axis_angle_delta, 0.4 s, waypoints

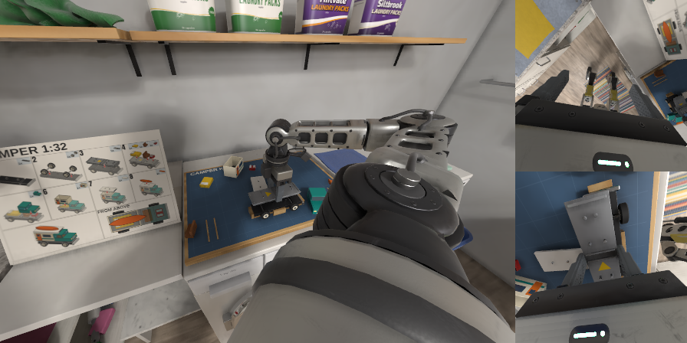R 264 -466 77, 0 0 -100, -79 62 0, 55. L 458 102 344, 0 0 -100, 0 -100 0, 110. Base. Head -58 36. Camera 87 -74 469, 43 -69 -59, -85 -53 0

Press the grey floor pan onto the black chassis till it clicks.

right position: -1.5 1.2 -0.6; rotation: 0.49 0.09 -0.87 0.1; gripper: 4.6
left position: 0.0 0.0 0.0
base: 0.0 0.0 0.0
